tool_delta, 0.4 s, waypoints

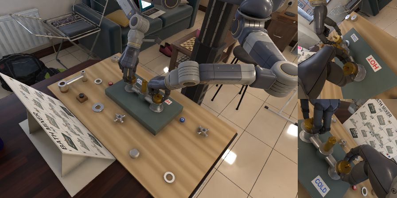R -40 584 685, 0 100 -2, -36 -1 -93, 35, tips 15 22 124, 24 72 125, 6 72 125, -10 42 56, -22 42 51. L 86 585 569, -1 100 1, 69 1 -72, 35, tips 15 -22 124, 24 -71 125, 6 -73 125, -10 -43 56, -22 -42 51. Base. Camera 713, 5 73 68, 100 -7 0

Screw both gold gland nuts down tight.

R499502500500499586485t502511498i499494499m500496498r500501500l501500500 L499501501499501585484t501489498i500502499m500505499r500500500l501500500 B500500500
